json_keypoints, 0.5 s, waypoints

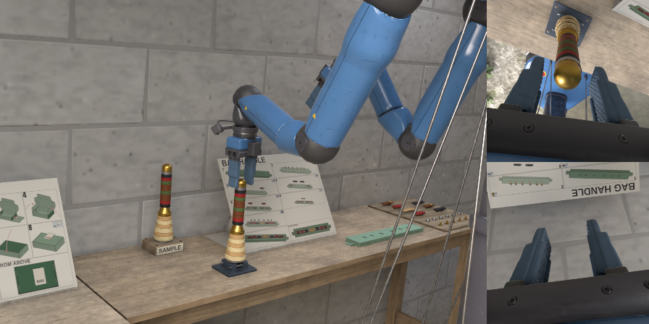R 557 -219 461, 59 0 -81, 0 100 0, 43. L 552 86 254, 0 0 -100, 9 -100 0, 53. Base. Camera -514 1198 622, 68 -71 -20, -71 -70 8
{"right": {"points": [486.6, -219.3, 558.0, 557.2, -250.4, 460.8, 557.2, -187.4, 461.1]}, "left": {"points": [551.9, 85.6, 374.2, 555.0, 49.4, 254.1, 548.8, 122.2, 254.2]}, "base": [0.0, 0.0, 0.000]}

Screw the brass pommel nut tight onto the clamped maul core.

{"right": {"points": [486.7, -219.3, 558.0, 557.3, -250.3, 460.8, 557.3, -187.4, 461.1]}, "left": {"points": [547.4, 86.1, 387.3, 554.4, 47.9, 267.6, 548.1, 123.5, 267.1]}, "base": [0.0, 0.1, 0.000]}
